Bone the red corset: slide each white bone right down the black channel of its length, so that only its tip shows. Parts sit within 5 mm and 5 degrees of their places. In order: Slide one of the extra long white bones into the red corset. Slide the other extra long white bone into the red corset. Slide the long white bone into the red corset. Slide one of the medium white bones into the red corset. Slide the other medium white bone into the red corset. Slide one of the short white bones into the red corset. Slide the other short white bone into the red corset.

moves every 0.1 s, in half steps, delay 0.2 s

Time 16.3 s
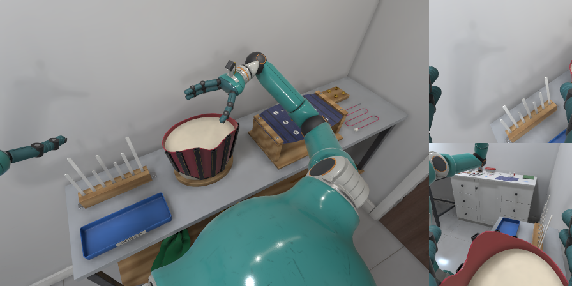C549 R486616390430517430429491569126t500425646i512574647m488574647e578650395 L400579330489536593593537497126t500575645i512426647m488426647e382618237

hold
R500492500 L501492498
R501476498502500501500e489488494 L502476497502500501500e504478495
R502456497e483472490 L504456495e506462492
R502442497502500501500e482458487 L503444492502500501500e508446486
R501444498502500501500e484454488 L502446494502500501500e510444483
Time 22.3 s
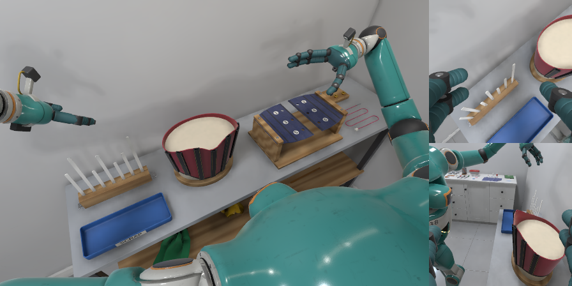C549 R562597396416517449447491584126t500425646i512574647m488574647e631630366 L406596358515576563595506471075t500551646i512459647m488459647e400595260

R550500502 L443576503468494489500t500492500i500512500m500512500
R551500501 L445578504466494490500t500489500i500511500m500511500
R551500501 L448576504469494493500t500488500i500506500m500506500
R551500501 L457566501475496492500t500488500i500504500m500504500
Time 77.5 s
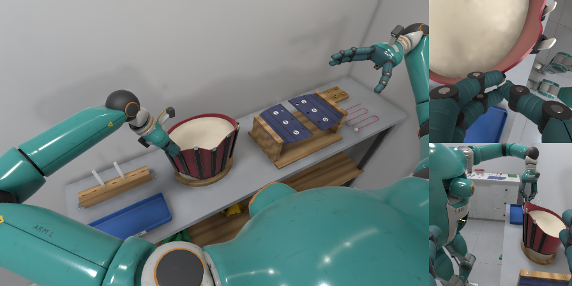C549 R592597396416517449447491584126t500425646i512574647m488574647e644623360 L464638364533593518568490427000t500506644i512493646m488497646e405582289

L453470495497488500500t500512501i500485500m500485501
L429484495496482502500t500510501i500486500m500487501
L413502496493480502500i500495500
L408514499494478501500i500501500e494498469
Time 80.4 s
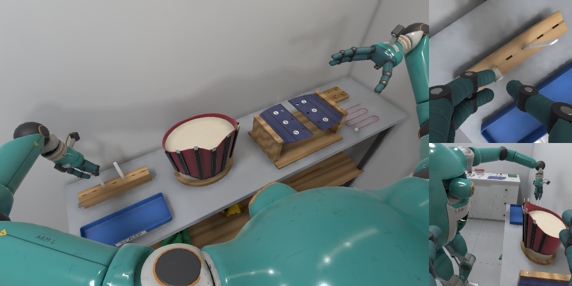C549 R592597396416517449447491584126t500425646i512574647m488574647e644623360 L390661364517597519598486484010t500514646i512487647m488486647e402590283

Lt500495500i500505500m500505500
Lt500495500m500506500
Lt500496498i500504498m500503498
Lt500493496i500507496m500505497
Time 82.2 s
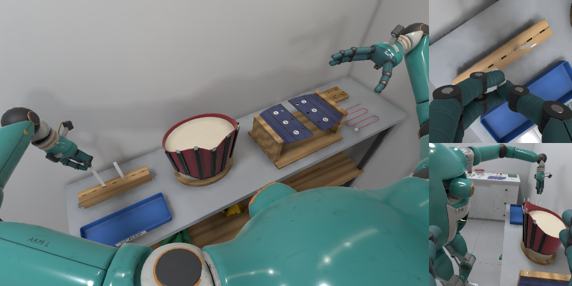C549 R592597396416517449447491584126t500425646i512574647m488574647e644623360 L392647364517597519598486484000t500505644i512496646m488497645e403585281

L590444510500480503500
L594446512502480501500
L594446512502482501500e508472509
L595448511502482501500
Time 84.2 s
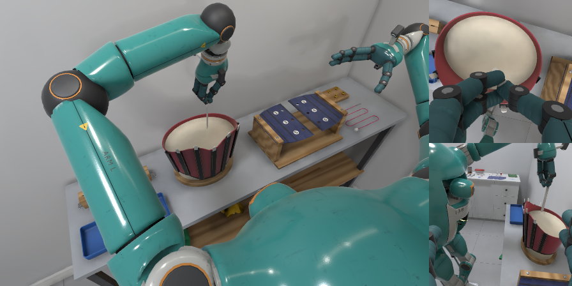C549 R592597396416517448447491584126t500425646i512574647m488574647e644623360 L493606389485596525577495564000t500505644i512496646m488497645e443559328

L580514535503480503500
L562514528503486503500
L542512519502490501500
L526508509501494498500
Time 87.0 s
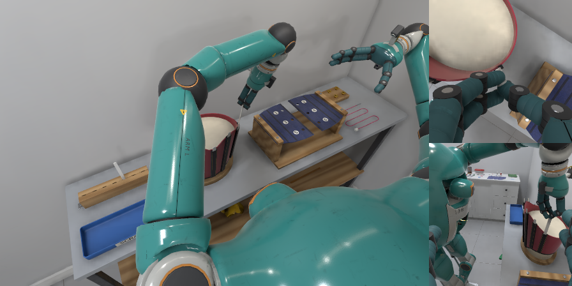C549 R592597396416517449447491584126t500425646i512574647m488574647e644623360 L519626401471595512554506584000t500505644i512497646m488497645e481569343

L493558499487498500500
L493550499489500501500
L493542499490500500500
L494532501
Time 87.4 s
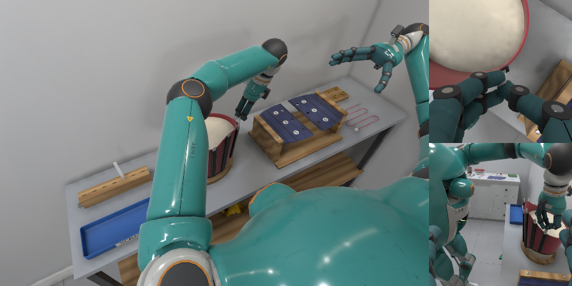C549 R592597396416517449447491584126t500425646i512574647m488574647e644623360 L517638401471596502553515584000t500505644i512497646m488497645e482578345

L496524499
L498514499500500500500
L497510500
hold
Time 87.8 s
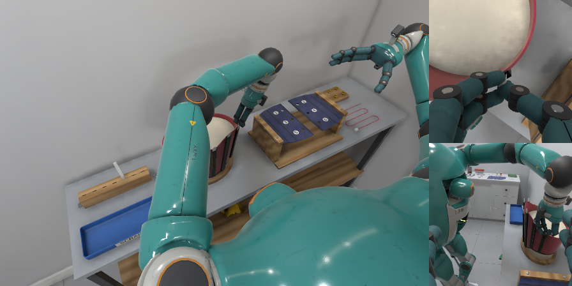C549 R592597396416517449447491584126t500425646i512574647m488574647e644623360 L516645401471596499553517583000t500505644i512497646m488497645e483582346

hold
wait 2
L500504500t500496498i500504498m500502499
L502502501t500500501i500501500m500501500
L502500504t500502500i500499500m500498500
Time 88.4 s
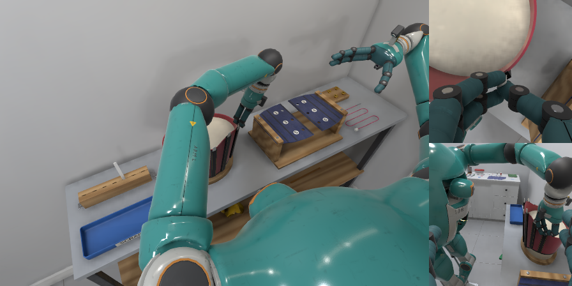C549 R592597396416517449447491584126t500425646i512574647m488574647e644623360 L516645401471596499553517583000t500505644i512497645m488497645e483583346

L503496505t500503500i500497500m500497500
L506486505t500504500i500496500m500496500
L508474506t500509500i500490500m500491501
L509456505t500513501i500484500m500487501
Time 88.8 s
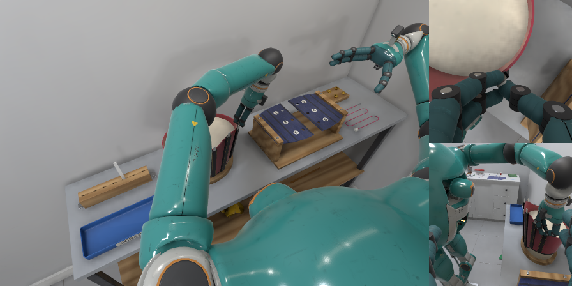C549 R592597396416517448447491584126t500425646i512574647m488574647e644624360 L516645401471596498553518583000t500507644i512495646m488496645e484583346

L504440501500502500500i500484500m500488502
L478436492500508497500i500491500m500491501
L446446484501518496500t500503500i500498500
L418476477502524494500
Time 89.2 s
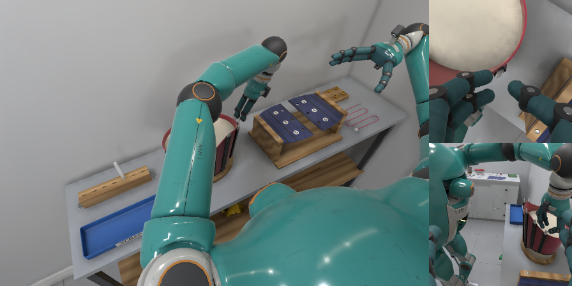C549 R592597396416517449447491584126t500425646i512574647m488574647e644623360 L518636402471596499554517583018t500518645i512481646m488484646e487579345

L406504472502528491500
L403520469502528491500
L403522469501528493500
L402522471501530493500
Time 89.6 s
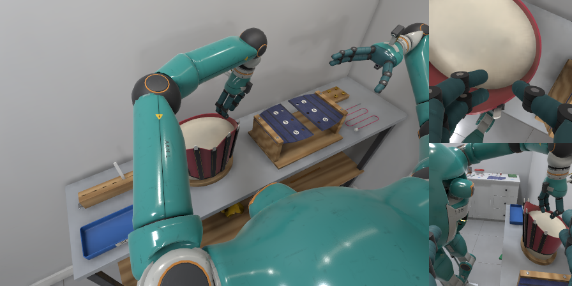C549 R592597396416517449447491584126t500425646i512574647m488574647e644623360 L502630398476597505568513573025t500521645i512479646m488480647e464572342

L402522471502528491500
L402522471502528491500e406508435
L402520471501528493500
L402520471501528493500
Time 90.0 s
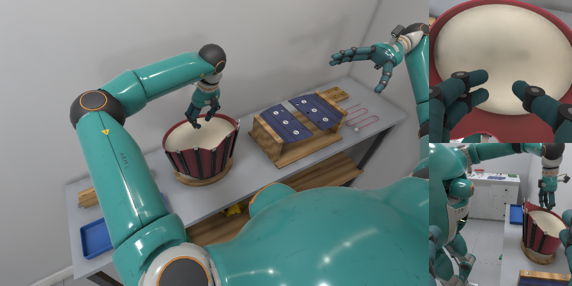C549 R592597396416517449447491584126t500425646i512574647m488574647e644623360 L481634392483598512582507556025t500521645i512479646m488480647e438574331

L403526469502528491500
L402520471502528491500
L404520472501528493500
L404522472502530494500
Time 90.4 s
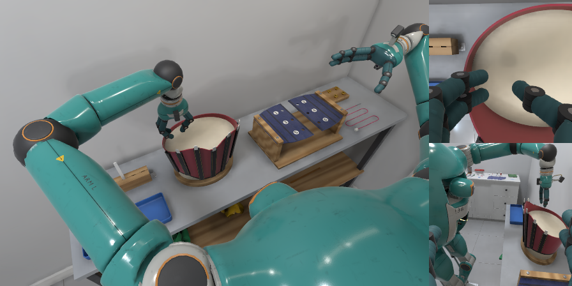C549 R592597396416517448447491584126t500425646i512574647m488574647e644623360 L459639386493598516593501537025t500521645i512479646m488480647e420577315

L402522471504528493500
L402522471502528491500
L402524471502530491500
L402526471502528494500e480510452
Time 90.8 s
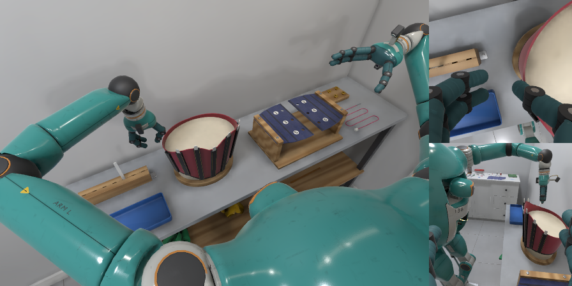C549 R592597396416517449447491584126t500425646i512574647m488574647e644623360 L438644380502598519599495516025t500521645i512479646m488480647e409581300

L406528472502528494500e485510462
L423526478502524494500e491514477
L437518482501518496500
L456516487500514497500
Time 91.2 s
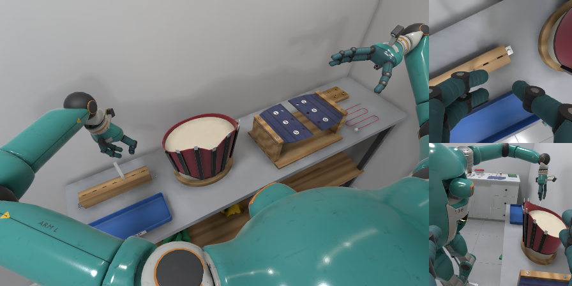C549 R592597396416517449447491584126t500425646i512574647m488574647e644624360 L417650374512597519599489494025t500521645i512479646m488480647e405584289

L474514491501510498500
L488506495
hold
hold
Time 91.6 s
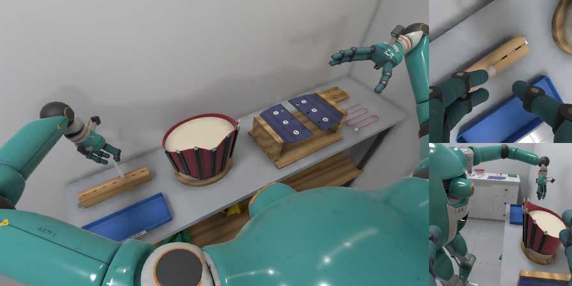C549 R592597396416517449447491584126t500425646i512574647m488574647e644623360 L407653372517597519598486483025t500521645i512479646m488480647e404586287

hold
L500516503498500499500t500496500i500503500m500504500
L500532503i500504500m500505500
L502538501t500496500m500505500
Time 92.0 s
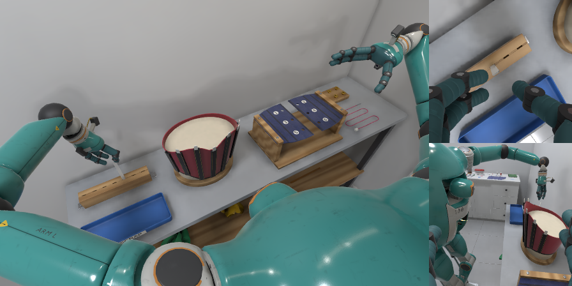C549 R592597396416517449447491584126t500425646i512574647m488574647e644623360 L406653371517597519598486483025t500521645i512479646m488480647e404586286

L500534500t500496500i500504500m500505500
L500524500t500496500i500504500m500505500
L500514500t500496500m500505500
Lt500496500i500504500m500505500
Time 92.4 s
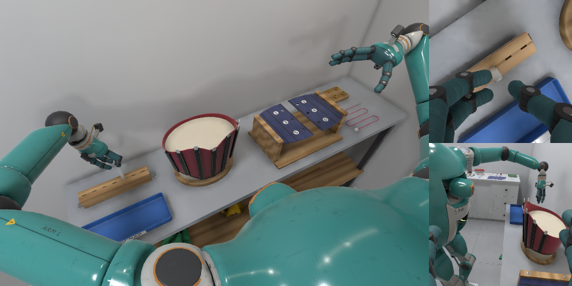C549 R592597396416517449447491584126t500425646i512574647m488574647e644623360 L406661372518597518597485483014t500516645i512483646m488486647e404590288

Lt500496500i500504500m500505500
Lt500496500m500505500
Lt500496501i500504501m500505500
Lt500496501i500504501m500504500
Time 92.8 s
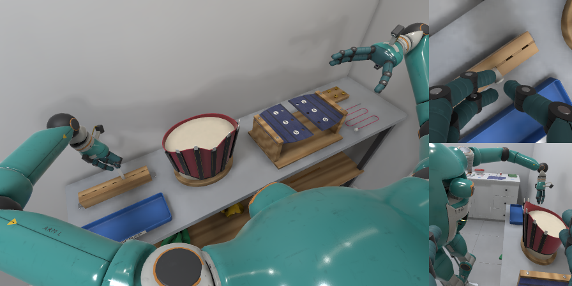C549 R592597396416517449447491584126t500425646i512574647m488574647e644623360 L406662372518597518597485483005t500511645i512488646m488491647e404590288

Lt500495500i500504500
Li500506500
Lt500496498i500503499m500503499
Lt500493496i500506497m500507497
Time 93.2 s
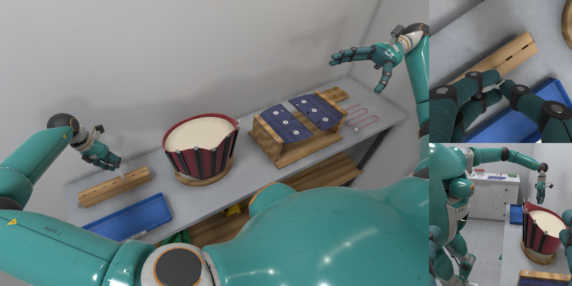C549 R592597396416517449447491584126t500425646i512574647m488574647e644623360 L406662372518597518597485483000t500507646i512492647m488495647e404590288

Lt500488494i500508496m500510496
Li500508496
hold
L500498500m500508496
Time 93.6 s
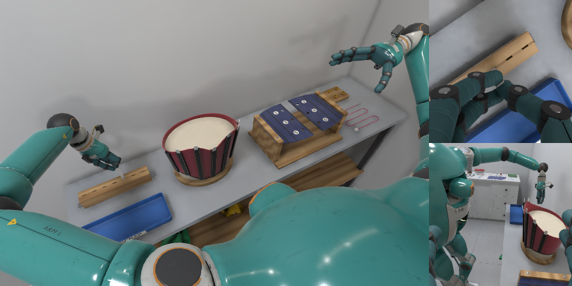C549 R592597396416517449447491584126t500425646i512574647m488574647e644623360 L406662372518597518597485483000t500504644i512494646m488498646e404590288

L500488500
L502472501
L502450501
L501432498
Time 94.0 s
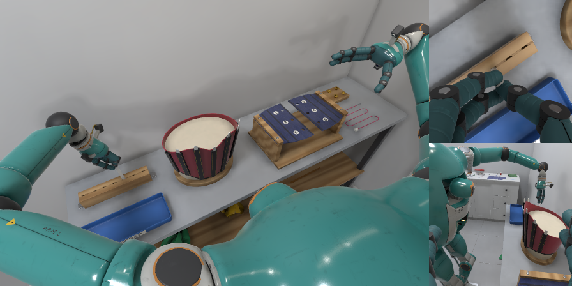C549 R592597396416517449447491584126t500425646i512574647m488574647e644623360 L406660372518597518597485483000t500504644i512494646m488498646e404590288

L508414499501504498500
L520406498501512498500
L534412494503522500500e504464493
L546424491504530498500
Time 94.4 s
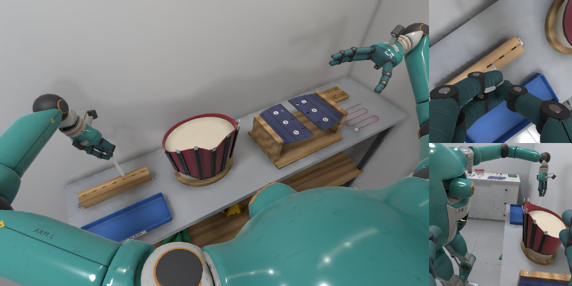C549 R592597396416517449447491584126t500425646i512574647m488574647e644623360 L408644372519596519597485480000t500504644i512494646m488498646e404585286

L550440492504536498500
L548450495504536498500
L547460497504536498500
L546464501504536498500
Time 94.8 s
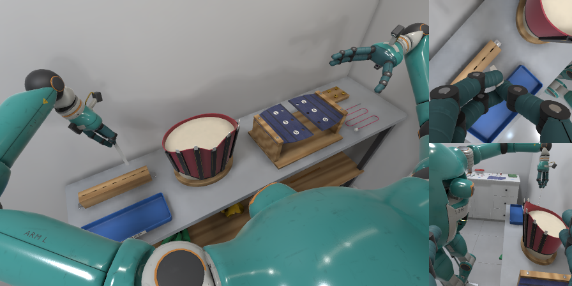C549 R592597396416517449447491584126t500425646i512574647m488574647e644623360 L418628369523596517589486458000t500504644i512494646m488498646e405579285

L543466502504536498500
L543466502504536498500
L543468502504536498500
L543470502504534498500
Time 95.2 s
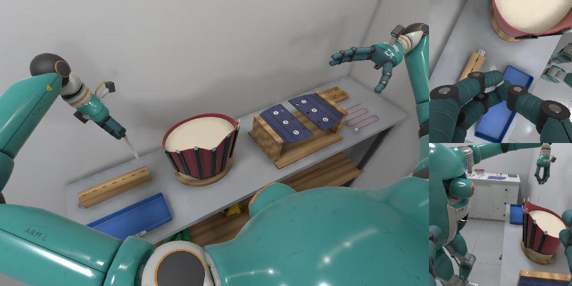C549 R592597396416517448447491584126t500425646i512574647m488574647e644623360 L428620369528595513574487434000t500504644i512494646m488498646e406577287

L541472503504534498500
L543474504506536499500i500508496
L544476503506536499500e510488519
L543482502504534498500
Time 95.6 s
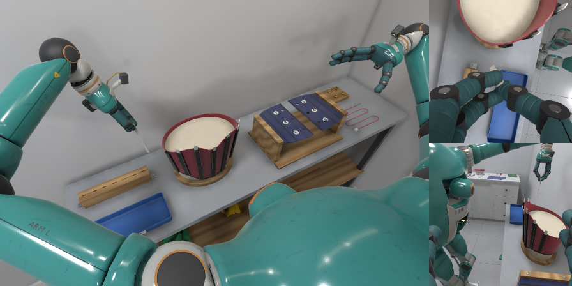C549 R592597396416517449447491584126t500425646i512574647m488574647e644623360 L437613369532594509554490416000t500504644i512494646m488498646e407576291

L537488502504530498500t500491496
L530496501504524498500
L521502499501516498500
L516506500500510500500
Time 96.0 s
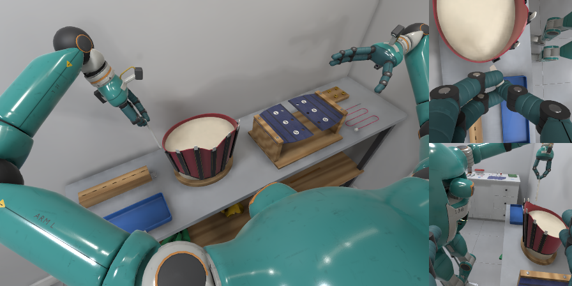C549 R592597396416517448447491584126t500425646i512574647m488574647e644623360 L446610369534594504532493405000t500504645i512495646m488498646e409574296

hold
L503502500
hold
hold
